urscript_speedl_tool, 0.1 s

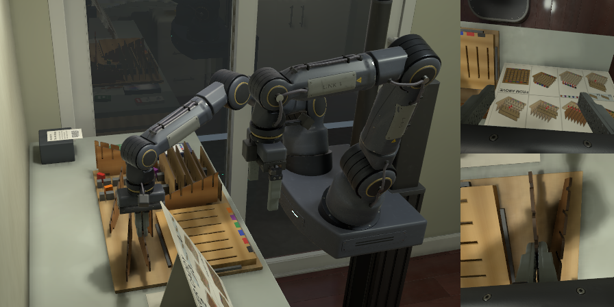R -190 881 1224, 0 100 -1, -95 0 -30, 3. L 91 641 1052, 0 100 0, 29 0 -96, 110. Base. Camera 987, 2 47 88, 100 -4 0

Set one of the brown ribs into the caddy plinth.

speedl(in_tool([0.016, -0.020, -0.230, 0.01, 0.00, -0.17]), a=5) # right
rq_move(255) # right
speedl(in_tool([0.000, 0.000, 0.000, 0.00, 0.00, 0.00]), a=5) # left
rq_move(0) # left
set_base([0.000, 0.000, 0.00])
